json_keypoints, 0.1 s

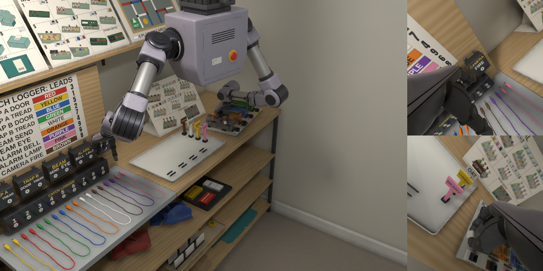R 229 -342 107, -21 -22 -95, 95 16 -25, 3, tips 15 34 123, 22 59 125, 5 45 63, -12 43 56, -28 40 51. L 246 377 204, 0 0 -100, -100 0 0, 96, tips 15 12 123, 26 -105 124, 5 -106 125, -16 -106 122, -40 -102 103. Base. Camera -1073 1016 1060, 65 -59 -49, -68 -73 -2
{"right": {"points": [255.1, -315.7, 221.6, 218.4, -344.3, 110.3, 240.5, -340.6, 104.5], "thumb": [14.7, 33.8, 123.5], "index": [21.5, 59.1, 124.8], "middle": [5.0, 44.8, 62.6], "ring": [-11.8, 43.2, 55.6], "little": [-27.6, 39.5, 51.4]}, "left": {"points": [245.5, 376.6, 324.1, 187.6, 376.7, 204.0, 303.6, 376.7, 204.1], "thumb": [15.0, 12.0, 123.1], "index": [25.9, -105.4, 124.4], "middle": [5.0, -106.2, 125.3], "ring": [-16.1, -106.3, 121.7], "little": [-39.7, -102.0, 103.2]}, "base": [0.0, 0.0, 0.000]}

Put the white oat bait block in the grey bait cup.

{"right": {"points": [271.8, -329.8, 222.0, 224.2, -355.4, 114.4, 243.1, -358.4, 108.7], "thumb": [17.0, 42.7, 120.7], "index": [20.6, 50.5, 121.9], "middle": [5.0, 44.3, 62.9], "ring": [-11.6, 43.3, 55.6], "little": [-27.4, 39.6, 51.3]}, "left": {"points": [245.6, 376.8, 324.1, 187.6, 376.8, 204.1, 303.6, 376.8, 204.1]}, "base": [0.0, 0.2, 0.000]}
